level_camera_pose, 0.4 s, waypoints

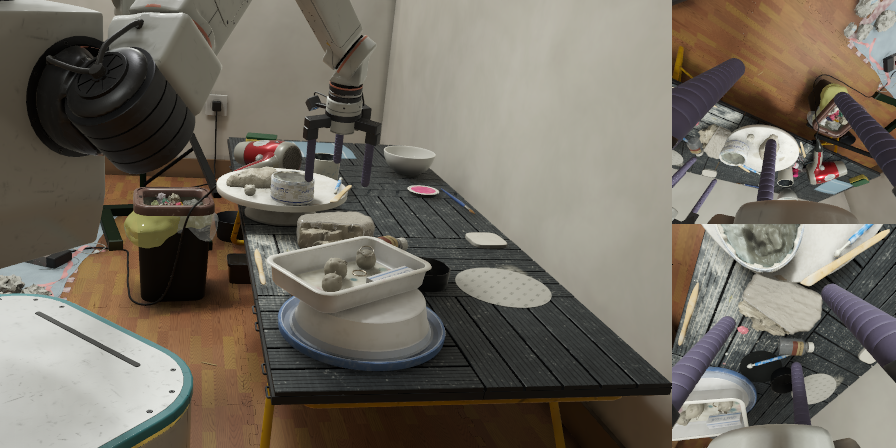R 36 372 1394, 0 98 18, -1 -18 98, 112. L -378 299 1404, 0 100 0, -82 0 57, 116. Camera 529, 3 33 94, 100 -9 0
R509593599500598518499482598112 L406575601500600500418500557116

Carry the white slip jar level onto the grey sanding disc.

R491593613499600503499497600116
